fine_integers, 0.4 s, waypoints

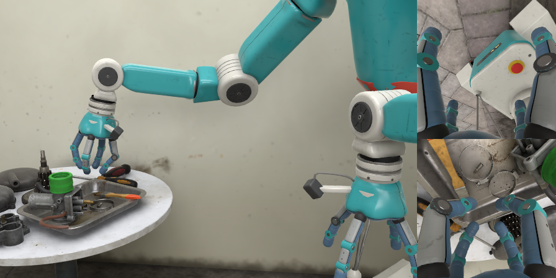R 447 -648 89, 20 -11 -97, 68 -70 22, 36, tips 0 -26 123, 24 0 123, 0 24 123, -24 0 123. L 288 -40 67, 0 1 -100, 0 -100 -1, 126, tips 0 73 123, 73 0 123, 0 -73 123, -73 0 123. Camera 831 262 396, -60 -76 -25, -78 62 0
44697,-64835,8865,27371,11162,2098,3608,0,-2550,12308,2391,0,12286,0,2398,12315,-2373,0,12309,28766,-3999,6694,-31360,-18,26,12610,0,7273,12311,7281,0,12307,0,-7280,12308,-7280,0,12308

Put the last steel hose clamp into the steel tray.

40070,-59892,12799,27406,11174,2108,4984,0,-3174,12301,3182,0,12285,0,3174,12318,-3155,0,12314,28763,-3995,6700,-31364,-18,22,12610,0,7273,12311,7282,0,12307,0,-7280,12308,-7280,0,12308
